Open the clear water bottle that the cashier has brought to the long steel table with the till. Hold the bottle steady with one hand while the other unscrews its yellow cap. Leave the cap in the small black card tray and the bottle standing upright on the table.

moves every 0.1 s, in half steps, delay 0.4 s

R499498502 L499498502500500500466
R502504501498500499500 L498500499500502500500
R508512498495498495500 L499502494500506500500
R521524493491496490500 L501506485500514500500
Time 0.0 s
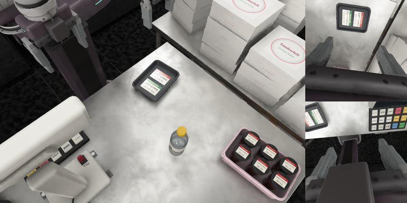C562 R449602341500600500433500426094e404511382 L506618394500600500567500574094e474517437

R534540488486496485500 L500512475500524500500
R546554485481494480500 L500516467500530500500
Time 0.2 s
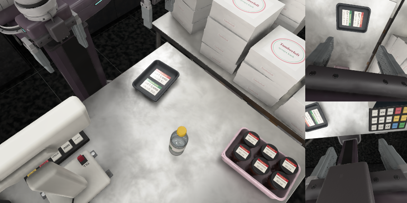C562 R449602341501600500433500426094e404511382 L506618394500600500567500574061e474517437

R553562481480494476500 L501518463500534500500
R557566482479492472500 L503518460498536500500
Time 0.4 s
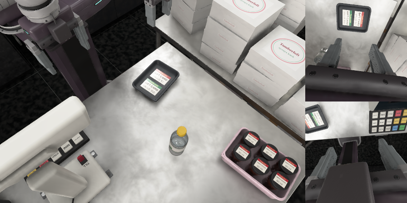C562 R451605340504600497434500425094e405511381 L506619392500600500571500571060e475518436

R557566482476492471500 L503518460498536500500
R555566480477494473500 L503518462498536499500
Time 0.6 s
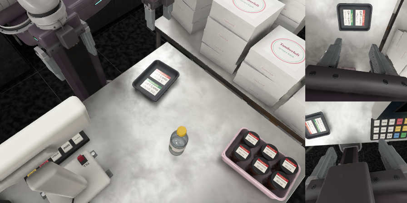C562 R456611338511599490436500424094e407512380 L507621389500600501578500562060e476520432

R558564484478494470500 L501518461498536499500
R558564484480494470500 L500518459500534500500
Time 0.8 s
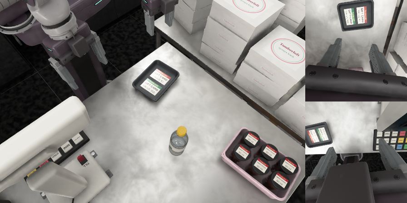C562 R463618336521596483438500422094e412515377 L507623384500600501586500550060e477522429

R557566482478496470500 L502518458500534500500
R558564484478496470500 L502520458498536500500
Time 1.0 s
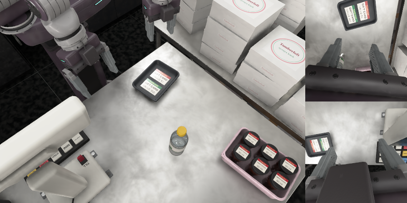C562 R469626333531592476439499421094e417518373 L508626379500600500593500538060e479524425

R556564484478496470500 L503520460498536500500
R556564484480494470500 L503518460498536499500
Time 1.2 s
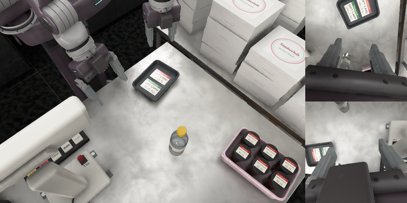C562 R475633331541586470441500419094e424523369 L508628375500600501597500525060e480527421

R556562484480494470500 L500518459500536498500
R556562484480496470500 L500520459500536500500
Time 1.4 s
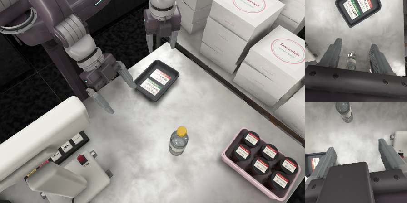C562 R482641329550579464442500419094e432531365 L508630370500600500599500511060e481530417

R553562483480498470500 L502520458498534500500
R550560486481498472500 L503518460498532500500
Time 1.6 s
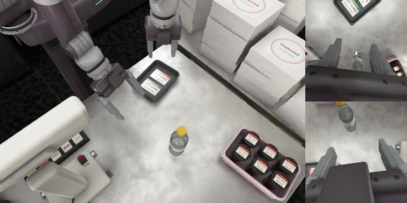C562 R489648327559570460444500417094e439541360 L509632365500600500600500497060e482533414

R545554489483496473500 L502516465498530500500
R533540492487496479500 L500512473498524499500
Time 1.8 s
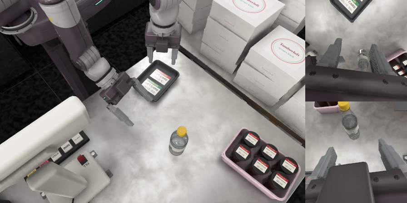C562 R495655325567560456445500417094e446552357 L509635360500600501599500483060e482537410

R519524495490498486500 L500506484500516498500
R510512500 L500502492500508500500
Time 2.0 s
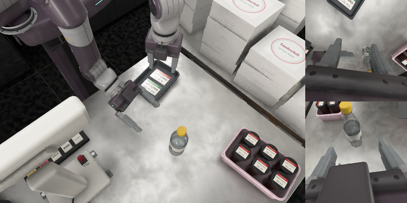C562 R501662323573550453445500416094e451565355 L510637355500600500596501471060e483541407

hold
hold
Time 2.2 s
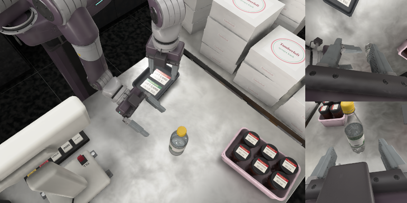C562 R505667322577541451447500415094e453575354 L510639352500600500592500462060e483544405

hold
L499498502
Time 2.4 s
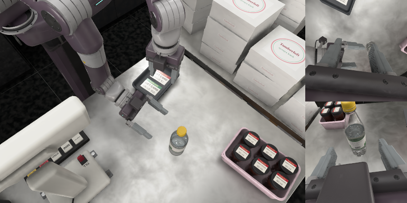C562 R507668321578538451447500415094e453578354 L510639350500600501591500458060e484545404

hold
R499496502 L497496505
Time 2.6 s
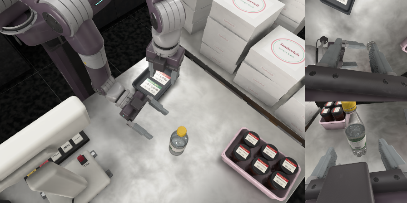C562 R507669321578538451447500415094e454579354 L510639350500600500591500458060e484545404

hold
hold
hold
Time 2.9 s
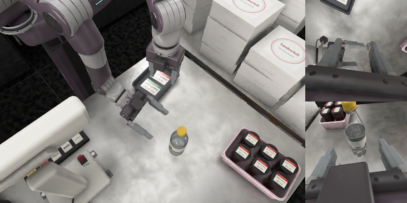C562 R507669321578538451447500415094e454579354 L510639350500600500591500458060e484545404

R500498500
R507504496
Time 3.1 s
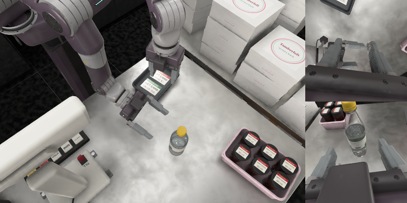C562 R507668321578538451447500415094e454578354 L510639351500600500591500458060e484545404

R518510489
R536520479
R550532469
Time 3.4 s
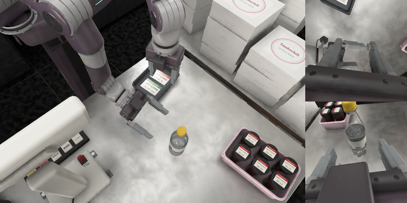C562 R507668321578538451447500415094e454578354 L510639351500600500591500458060e484545404

R561538463
R562538460
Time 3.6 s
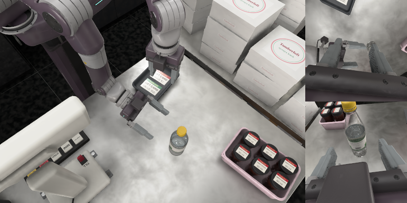C562 R508669321578538451447500415094e454580354 L510639351500600500591500458060e484545404

R550530467
R536522477
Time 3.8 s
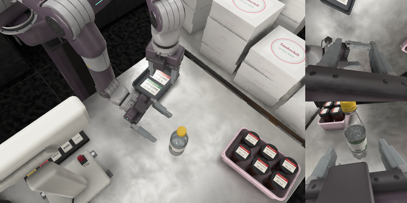C562 R513672318579538451447500415094e455585353 L510639351500600500591500458060e484545404

R522512488
R511506495
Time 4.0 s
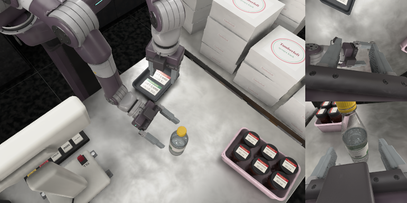C562 R520677313579538451447500415094e456591353 L510639351500600500591500458060e484545404

hold
R500498500
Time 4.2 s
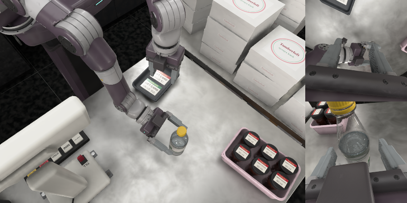C562 R526680309579538451447500415094e456596352 L510639351500600500591500458060e484544404

R500496500500500498462
hold
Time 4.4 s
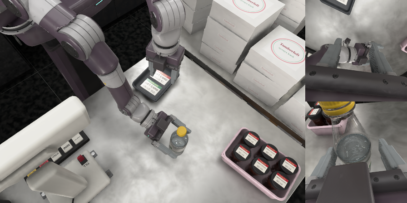C562 R528681308579538451447500415094e457598352 L510639351500600500591500458060e484544404

hold
hold
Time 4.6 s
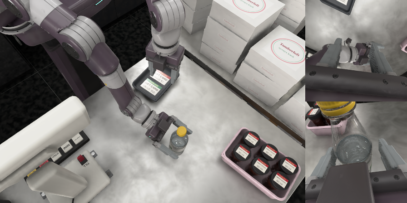C562 R528682308579538451447500415094e457598352 L510639351500600500591500458060e484544404

hold
R499498502500500500491
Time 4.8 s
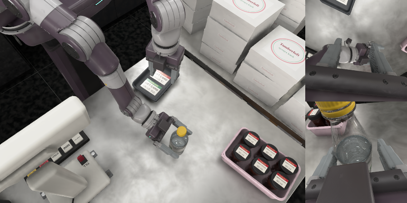C562 R528682308579537451447500415064e456598352 L510639351500600500591500458060e484544404

hold
hold
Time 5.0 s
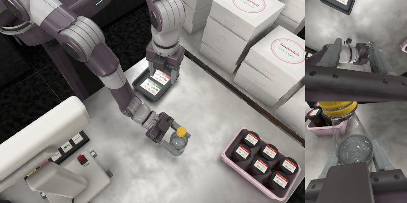C562 R528682308579537451447500415063e456598352 L510639351500600500591500458060e484544404

R499494502 L499498502500510500500
R499488502 L499498502500524500500
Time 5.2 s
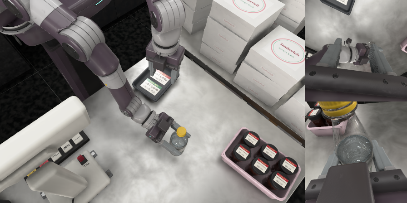C562 R528682308579537451447500415063e457598352 L510639351500600500591500458060e484544404

R498478507 L499498502500544500500
R494470516500498500500 L499498502498564499500
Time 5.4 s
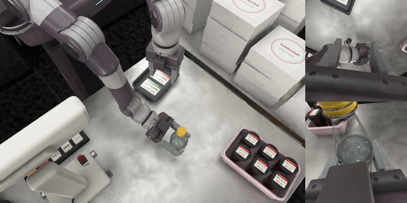C562 R528682308579537451447500415063e457598352 L510639351500600500591500458060e484544404

R487470540500496500500 L497498503498580499500
R481476564498492500500 L497498505500590500500
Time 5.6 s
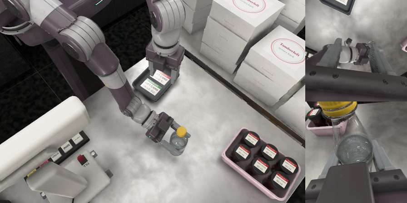C562 R528682308579538451447500415063e457597352 L510639351500600500588501453060e484545404

R476486586498488499500 L499498504500594500500
R472494597500486498500 L499498502500594500500
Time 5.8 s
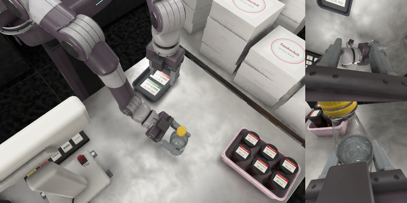C562 R528679309579538451447500415063e457594353 L510639351500600500577500437060e483544404

R471498602500484500500 L499498502500594500500
R473498599500484500500 L499498502500592500500
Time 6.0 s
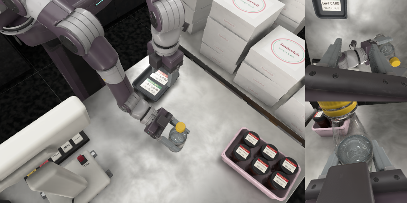C562 R526677314579538453449500414063e457590355 L510639351500600500553500415060e483544404

R474498589500486498500 L499498502500584500500
R478496571500488498500 L499498502498574500500
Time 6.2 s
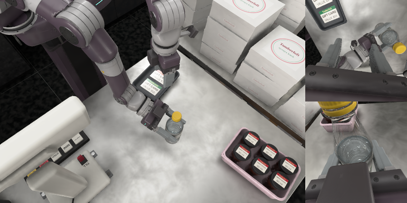C562 R523676324582538456453500412063e458587359 L510639351500600500520500402060e483544404

R487496548500490498500 L499498502498552500500
R491498531500494500500 L498498500500530500500
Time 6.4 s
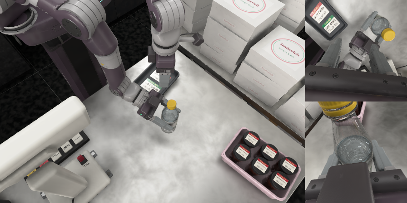C562 R520676335584538461458500409063e459586363 L510639351500600500484500401060e484545404

R496498515 L498500500500514498500
R497498505500498500500
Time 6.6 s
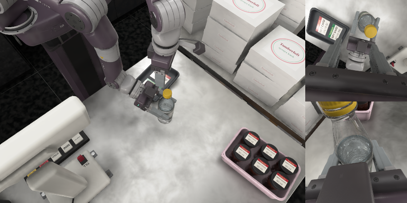C562 R517676343586538465462500407063e460586367 L510639351500600501455500411060e484545404

L499498502500500500500
R499496502
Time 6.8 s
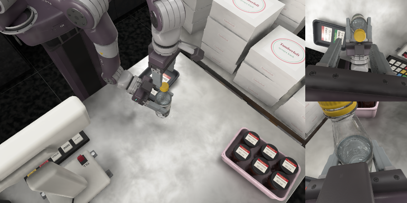C562 R516676348587537468465500406063e460586368 L510639351499600500440500420060e484545404

hold
hold
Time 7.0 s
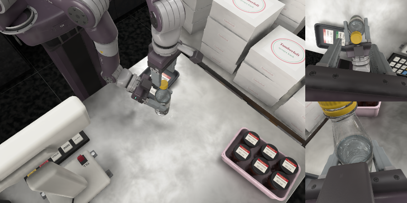C562 R516676349587538468466500406063e460586369 L510639351500600500437500422060e483545404

hold
L499506502
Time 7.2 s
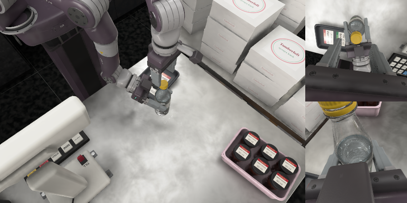C562 R515676349587538469466500406063e460586368 L510639351500600500437500422060e484545404

L499514502
L500526500
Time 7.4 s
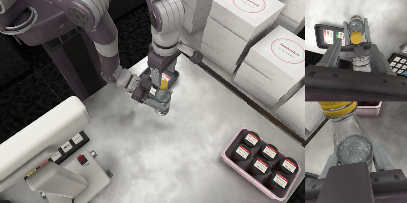C562 R516676349587538469466500406063e460586369 L510639351500600500437500422060e484545404

L500534500
L500532502
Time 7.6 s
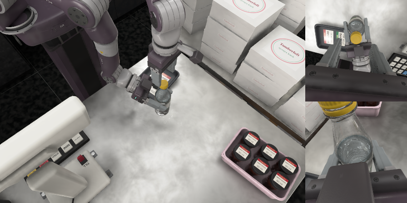C562 R516676349587538469466500406063e460586369 L510639351500600500437500422060e484545404

L499526502
L499516502
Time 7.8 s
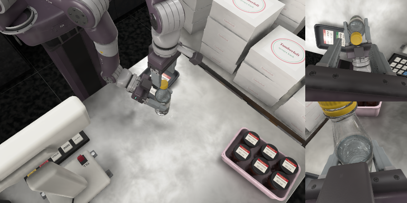C562 R516676349587538469466500406063e460586369 L510642351500600500437500422060e484547403

L497508503
hold
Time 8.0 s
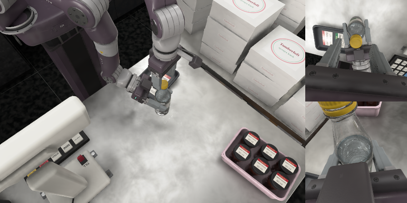C562 R516676349587538469466500406063e460586369 L510646351500600500437500422060e485549402

L499500502
L499500502500500500460
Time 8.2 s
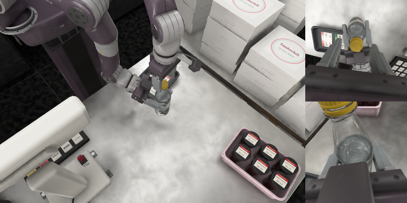C562 R516676349587538469466500406063e460586369 L510649351500600500437500422060e485550401

L499498502500500500460
L498498500500500500460
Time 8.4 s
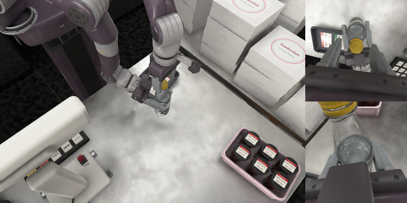C562 R516676349587538469466500406063e460586369 L510649351500600500437500422060e485550401

L499498502500500500471
hold
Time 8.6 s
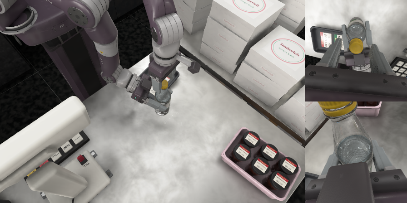C562 R516676349587538469466500406063e460586369 L510650351500600500437500422060e485550401

hold
L499496502500486500500
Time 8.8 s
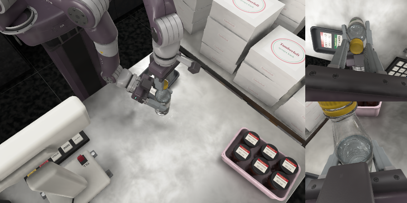C562 R516676349587538469466499406063e460585369 L510650351500600500437500422029e485551401

L499496502500470500500
L498498500500444498500
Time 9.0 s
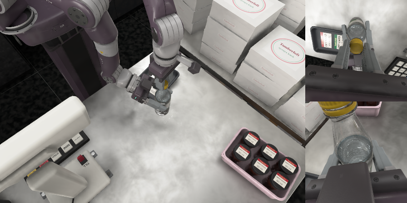C562 R516676349587538469466499406063e460585369 L510650351500600500437500422028e485551401

L498498500500420498500
L499496502500406500500
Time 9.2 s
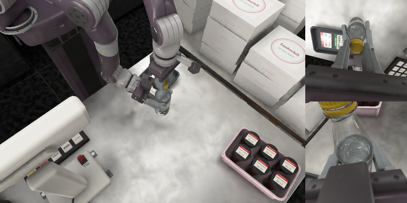C562 R516676349587538469466499406063e460585369 L510650351500600500438500421028e485550401

L499496502500398500500
L499498502500394498500
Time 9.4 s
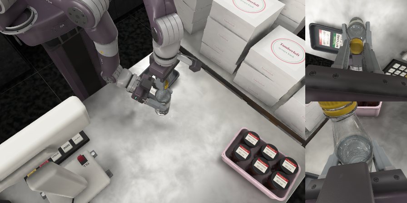C562 R516676349587538469467499406063e460585368 L510650351500600500451500413028e485550401

L499498502500394498500
L499498502500394500500
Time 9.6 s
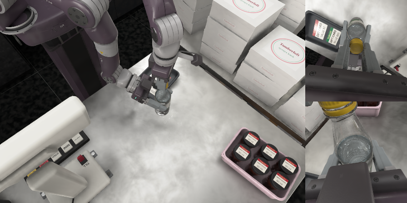C562 R516676349587537469466499406063e460586369 L510650351500600500482500402028e485551401

R498498500502500500500 L499496502500394500500
L499496502500394498500
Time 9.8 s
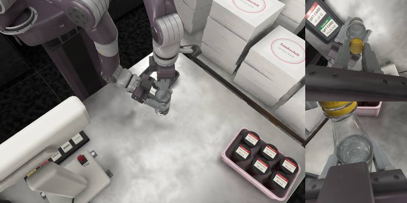C562 R516676349587538468466499406063e460586369 L510649351500600500522500402028e485550401

L499498502500394498500
L499496502500394500500
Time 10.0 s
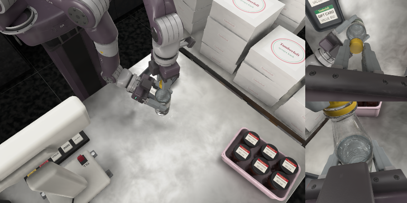C562 R516676349587537468466499406063e460586369 L510649351500600500559500419028e485550401

L499496502500394500500
L499496504502392500500
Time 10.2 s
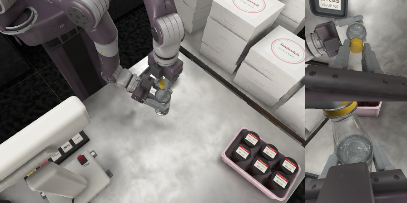C562 R516676349587537469466499406063e460586369 L510649351500600500586500449028e485550401

L499496504502394500500
L499496502500394500500
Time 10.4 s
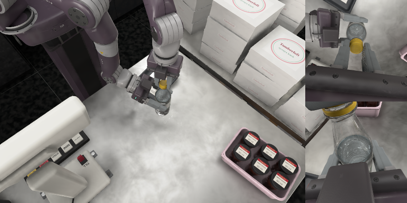C562 R516676349587537469466499406063e460586368 L510649351500600500599500487028e485550401

L499496502500392500500
L497496505502392500500
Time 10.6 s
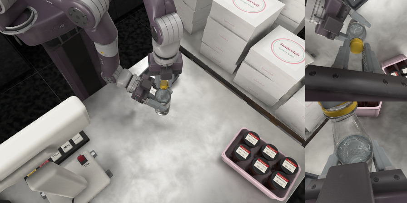C562 R516676349587537469466500406063e460586368 L510649351500600500596500528028e485550401

L497496505502394500500
L497496503500394500500
